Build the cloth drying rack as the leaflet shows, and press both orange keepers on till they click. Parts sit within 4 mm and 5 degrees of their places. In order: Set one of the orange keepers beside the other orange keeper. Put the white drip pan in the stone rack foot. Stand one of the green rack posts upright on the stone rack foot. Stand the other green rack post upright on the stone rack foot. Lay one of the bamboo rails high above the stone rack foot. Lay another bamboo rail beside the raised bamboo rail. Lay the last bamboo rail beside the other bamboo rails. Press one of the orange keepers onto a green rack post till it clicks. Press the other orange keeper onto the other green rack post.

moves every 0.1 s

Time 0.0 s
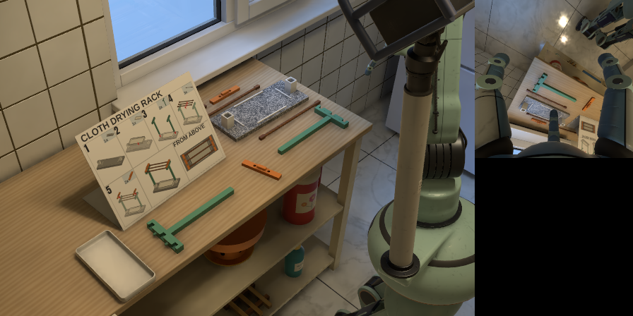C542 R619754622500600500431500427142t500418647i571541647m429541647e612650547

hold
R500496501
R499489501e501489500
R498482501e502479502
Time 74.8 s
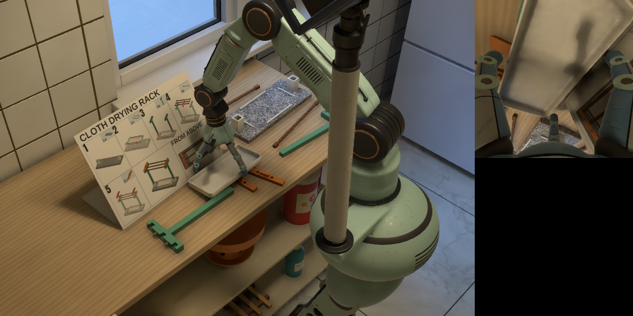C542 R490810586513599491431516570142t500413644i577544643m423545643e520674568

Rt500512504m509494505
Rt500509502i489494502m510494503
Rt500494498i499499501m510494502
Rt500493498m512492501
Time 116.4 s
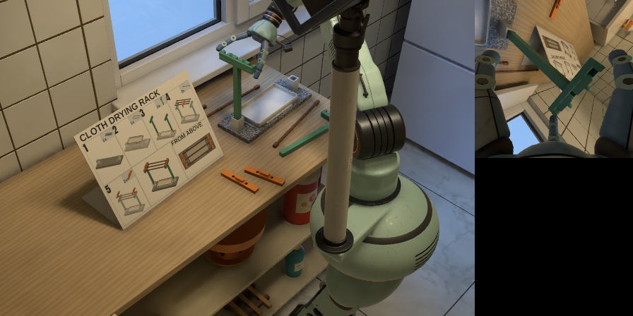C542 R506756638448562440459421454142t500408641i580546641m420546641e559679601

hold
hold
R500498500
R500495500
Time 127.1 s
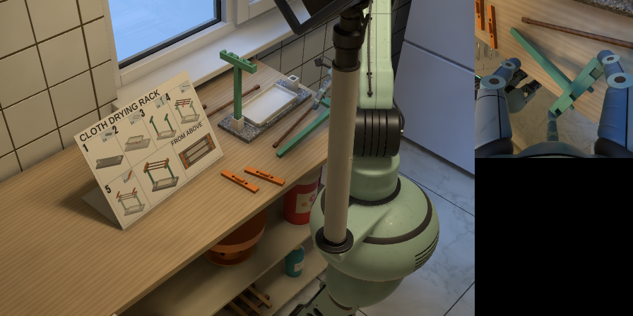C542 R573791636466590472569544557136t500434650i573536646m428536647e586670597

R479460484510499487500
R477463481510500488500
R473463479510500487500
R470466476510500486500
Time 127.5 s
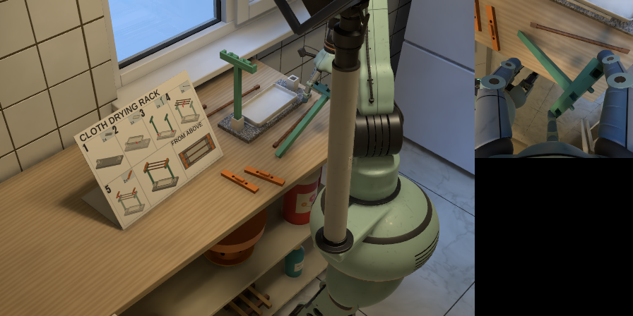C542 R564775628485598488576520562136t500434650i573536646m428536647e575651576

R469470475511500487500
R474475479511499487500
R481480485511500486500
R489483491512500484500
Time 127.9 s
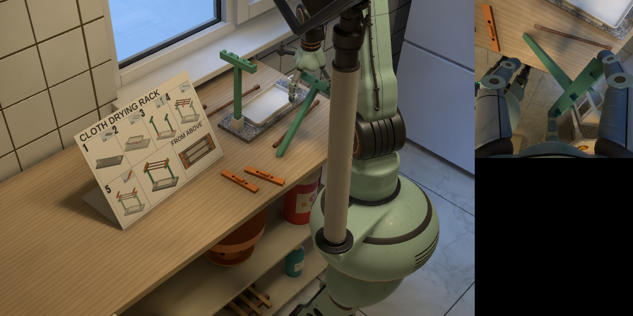C542 R553764619506600505577492564135t500434650i573536646m428536647e569642556

R495485496514500482500
R498486500515500481500
R500487501515500482500
R501488501515500482500
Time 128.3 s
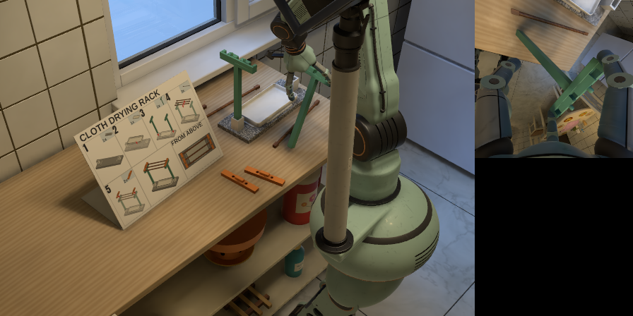C542 R553757619532591526570458558135t500434650i573536646m428535647e566640549

R501487501516500481500
R501488502515500482500
R500490502513500485500
R500494501509500489500
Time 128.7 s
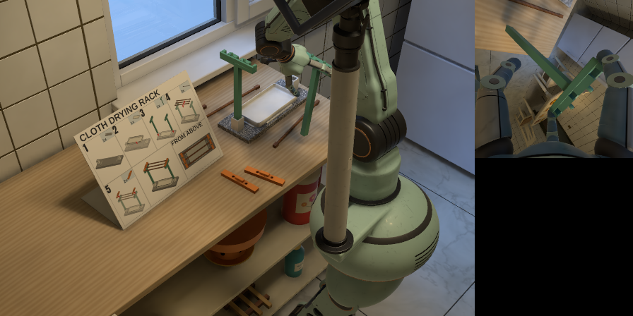C542 R554751620553572545555430546135t500434650i573535646m428535647e560642550

R500496500505500494500
R501498500502500497500
hold
hold
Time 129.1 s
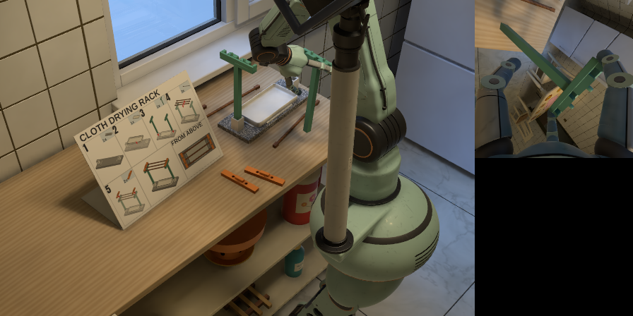C542 R554750620557567548551425543135t500434650i573535646m428535647e558642551

hold
hold
hold
hold
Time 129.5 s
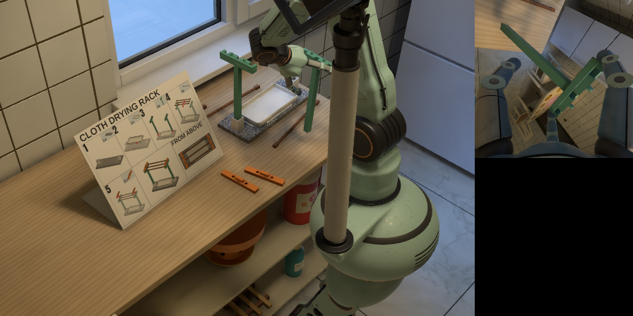C542 R554750620557567548551425543135t500434650i573535646m428535647e558642551

hold
hold
hold
hold
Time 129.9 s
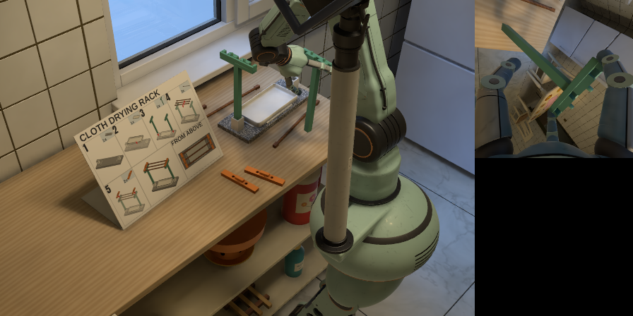C542 R554750620557567548551425543135t500434650i573535646m428535647e558642551

hold
hold
hold
hold
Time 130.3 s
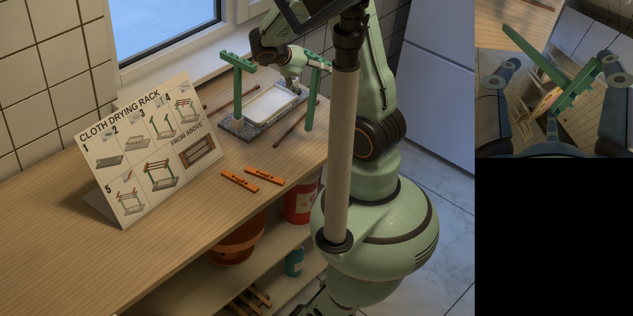C542 R554750620557567548551425543135t500434650i573535646m428535647e558642551

hold
hold
hold
hold
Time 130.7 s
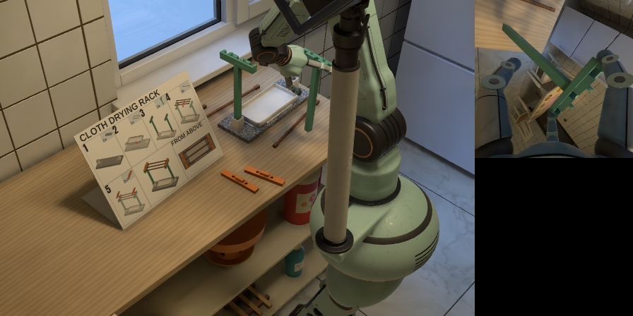C542 R554750620557567548551425543135t500434650i573535646m428535647e558642551

hold
hold
hold
hold
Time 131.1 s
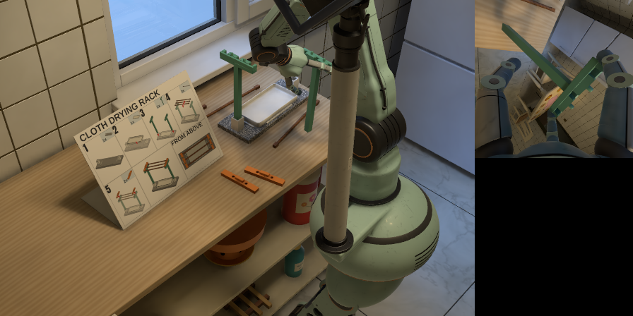C542 R554750620557567548551425543135t500434650i573535646m428535647e558642551

hold
hold
hold
hold
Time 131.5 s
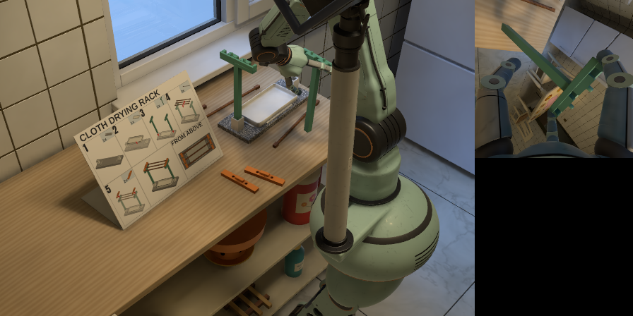C542 R554750620557567548551425543135t500434650i573535646m428535647e558642551

hold
R500497503
R499494507
R498489516500499500500
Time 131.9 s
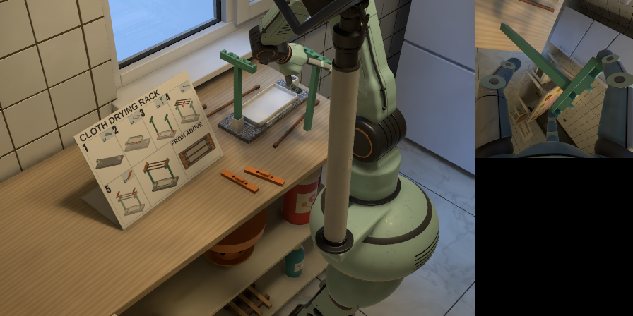C542 R554749622557567548551425543135t500434650i573535646m428535647e558642551

R498484528500498500500
R497483541500497500500
R496484550500497501500
R495487553500496501500
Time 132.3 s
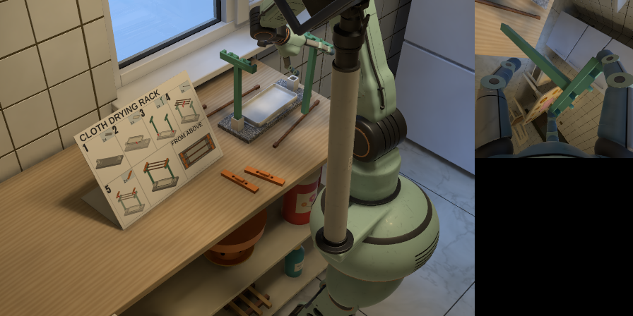C542 R553742638555568549550426545135t500434650i573535646m428535647e558644555

R495491552500496501500
R496493552500496500500
R496494551501496500500
R495495552501496501500
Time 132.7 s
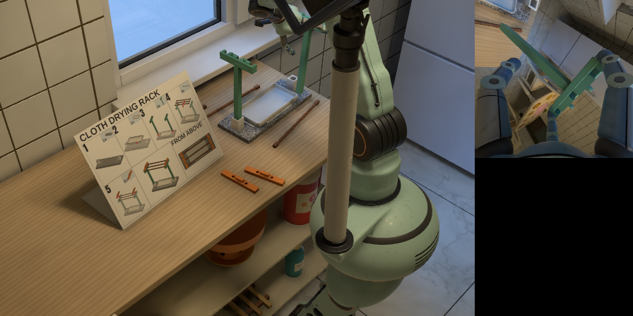C542 R551739658552568551549427548135t500434650i573535646m428535647e556650567

R495496550500496501500
R496499549500496501500
R496502545501496501500
R497506534
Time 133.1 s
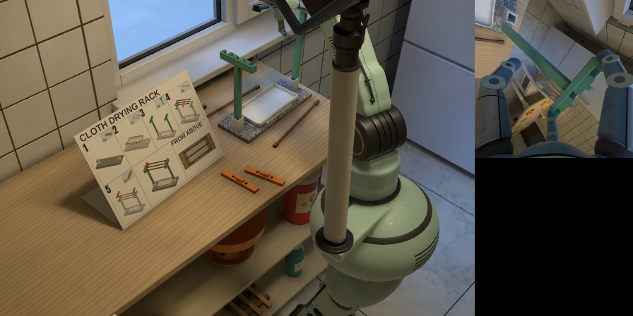C542 R549738680549570553547428551135t500434650i573535646m428535647e554658579

R498509520501498500500
R498508508
R499506502500499500500
hold
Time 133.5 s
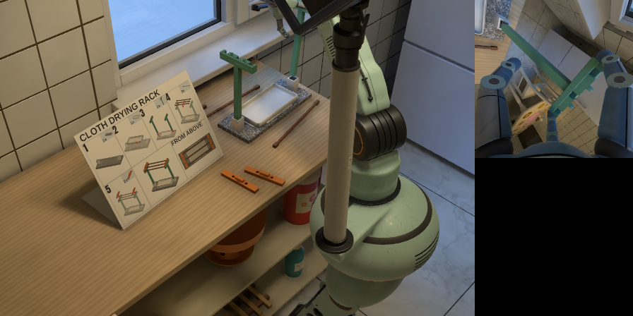C542 R548741688547570554546428552135t500434650i573535646m428535647e553662583

hold
hold
hold
hold
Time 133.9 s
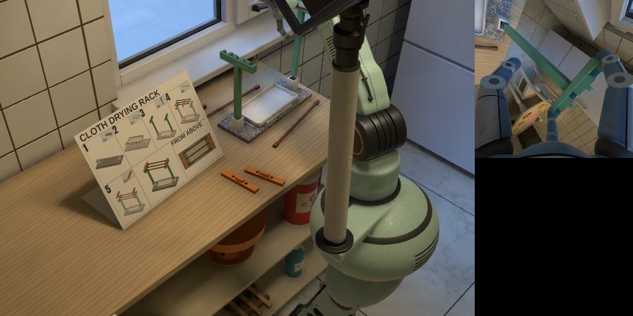C542 R548742688547570554546428552135t500434650i573535646m428535647e553662583

hold
hold
hold
hold
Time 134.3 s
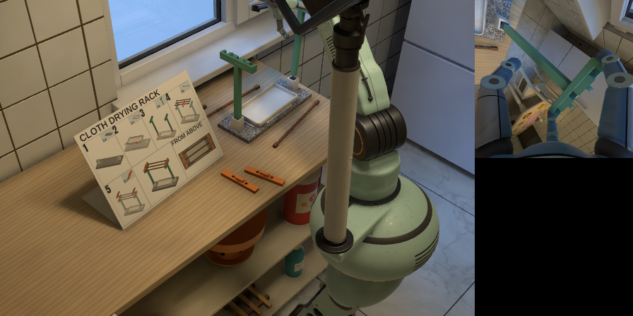C542 R548742688547570554546428552135t500434650i573535646m428535647e553662583

hold
hold
hold
hold
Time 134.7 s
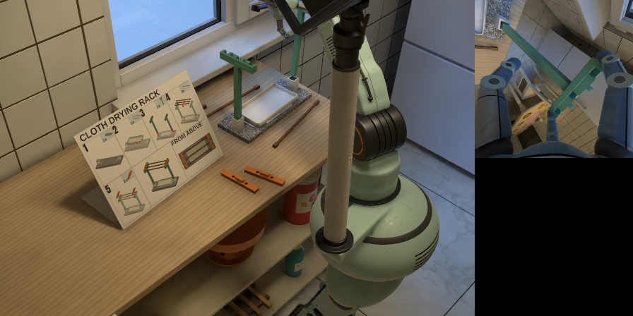C542 R548742688547570554546428552135t500434650i573535646m428535647e553662583

hold
hold
hold
hold
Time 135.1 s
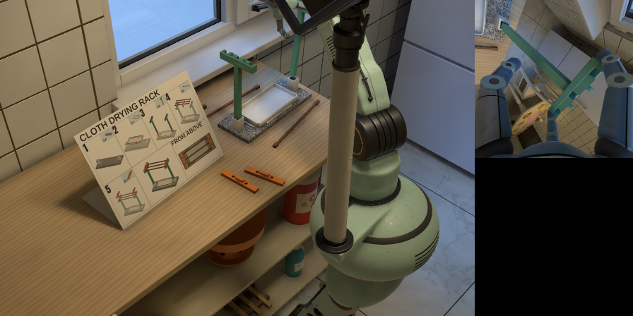C542 R548742688547570554546428552135t500434650i573535646m428535647e553662583

hold
hold
hold
hold
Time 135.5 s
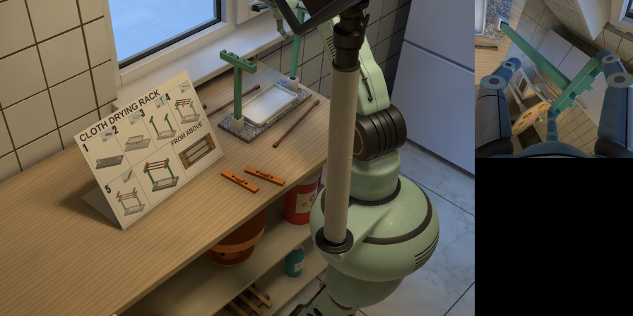C542 R548742688547570554546428552135t500434650i573535646m428535647e553662583

hold
hold
hold
hold
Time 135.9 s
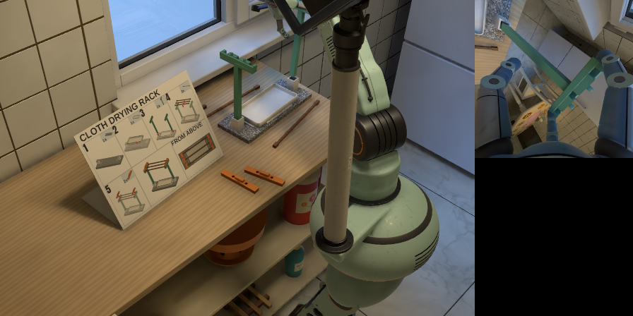C542 R548742688547570554546428552135t500434650i573535646m428535647e553662583

hold
hold
hold
hold
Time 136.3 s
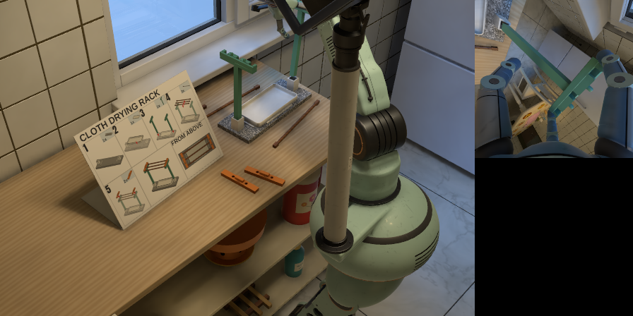C542 R548742688547570554546428552135t500434650i573535646m428535647e553662583

hold
hold
hold
hold
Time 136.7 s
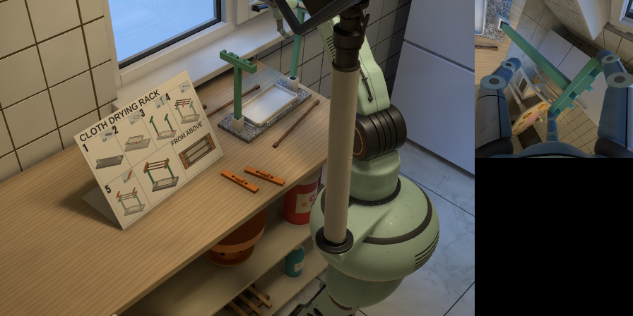C542 R548742688547570554546428552135t500434650i573535646m428535647e553662583

hold
hold
hold
hold
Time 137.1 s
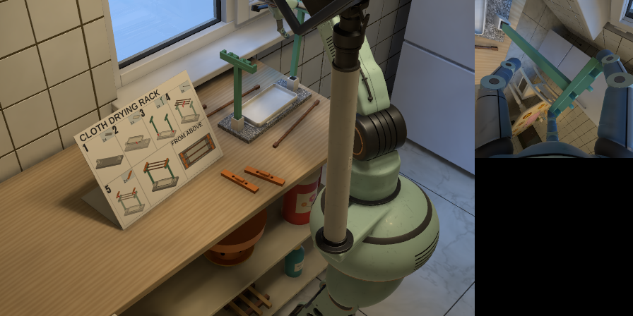C542 R548742688547570554546428552135t500434650i573535646m428535647e553662583

hold
hold
hold
hold
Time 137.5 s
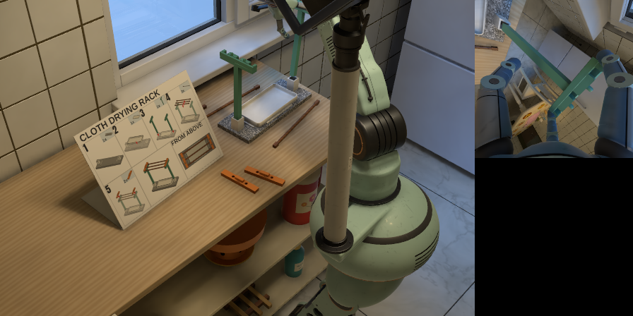C542 R548742688547570554546428552135t500434650i573535646m428535647e553662583

hold
hold
hold
hold
hold
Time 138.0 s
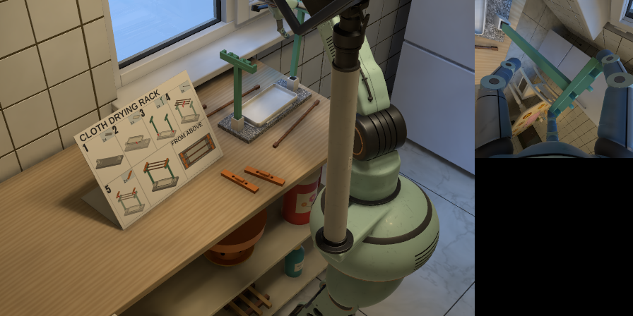C542 R548742688547570554546428552135t500434650i573535646m428535647e553662583

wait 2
R500500500
R501502500
R501504501
R501504501
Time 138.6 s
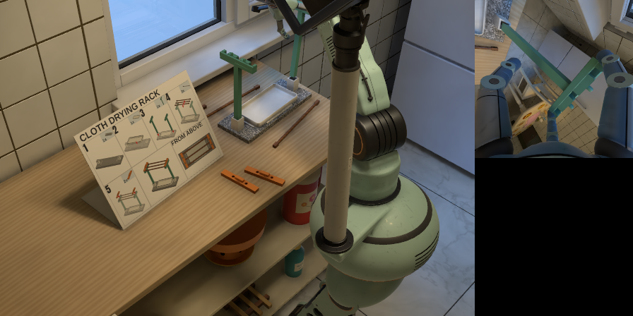C542 R548743688547570554546428552135t500434650i573535646m428535647e553662583

R501504501
R501505501
R501505500
R501505500
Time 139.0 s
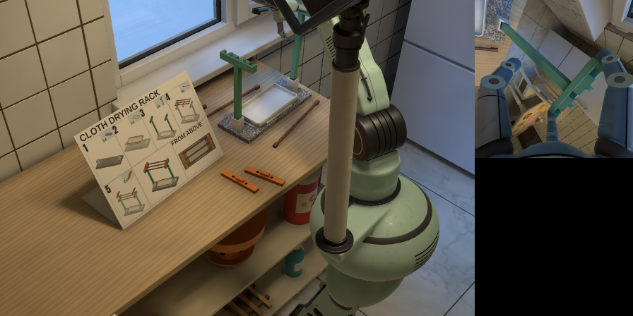C542 R548745688547570554546428552135t500434650i573535646m428535647e553663584

R500504500
R500504500
R499504499501500500500
R498504498
